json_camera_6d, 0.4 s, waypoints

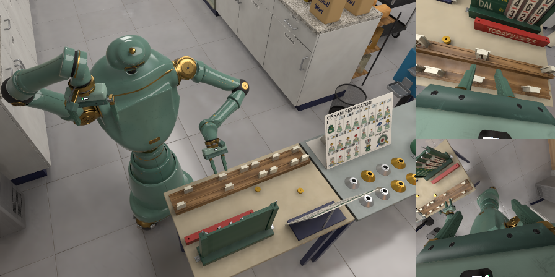R -351 -63 971, 3 65 76, -99 12 -7, 110. L 59 151 1471, 28 95 15, -92 31 -24, 43. Base. Camera 1364, 0 -61 -79
{"right": {"position": [-0.351, -0.063, 0.971], "rotation": [0.133, 0.755, -0.642, -0.991, 0.118, -0.066], "gripper": 0.110}, "left": {"position": [0.059, 0.151, 1.471], "rotation": [0.270, 0.073, -0.960, -0.921, 0.311, -0.236], "gripper": 0.043}, "base": [0.000, 0.000, 0.000]}

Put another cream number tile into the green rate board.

{"right": {"position": [-0.351, -0.062, 0.971], "rotation": [0.132, 0.755, -0.643, -0.991, 0.117, -0.067], "gripper": 0.110}, "left": {"position": [0.065, 0.153, 1.514], "rotation": [0.269, 0.079, -0.960, -0.921, 0.314, -0.233], "gripper": 0.043}, "base": [0.000, 0.000, 0.000]}
